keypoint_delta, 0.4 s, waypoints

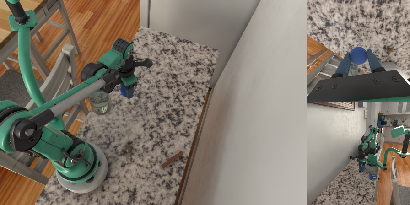R -52 579 371, 0 100 0, 50 0 -87, 36. Camera 1534, 5 87 49, 100 -6 0

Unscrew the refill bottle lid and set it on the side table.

R514582495518501496484500503
